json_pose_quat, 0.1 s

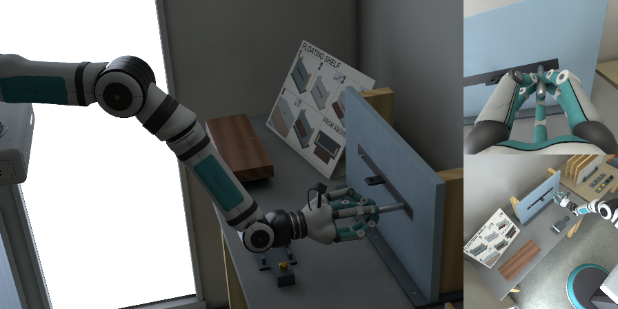R 864 -207 170, 100 1 0, 0 -40 -91, 13, tips 0 -15 145, 15 -4 146, 9 12 146, -9 11 145, -13 -4 146. Base. Camera 401 -1422 1002, 13 88 -46, 98 -19 -9
{"arm": {"position": [0.864, -0.207, 0.170], "rotation": [0.387, -0.595, 0.385, -0.590], "gripper": 0.013, "thumb": [0.000, -0.015, 0.145], "index": [0.015, -0.004, 0.146], "middle": [0.009, 0.012, 0.146], "ring": [-0.009, 0.011, 0.145], "little": [-0.013, -0.004, 0.146]}, "base": [0.000, 0.000, 0.000]}

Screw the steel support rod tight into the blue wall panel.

{"arm": {"position": [0.862, -0.207, 0.169], "rotation": [0.293, -0.646, 0.289, -0.643], "thumb": [0.000, -0.015, 0.144], "index": [0.015, -0.005, 0.145], "middle": [0.009, 0.012, 0.145], "ring": [-0.008, 0.011, 0.144], "little": [-0.012, -0.004, 0.145]}}
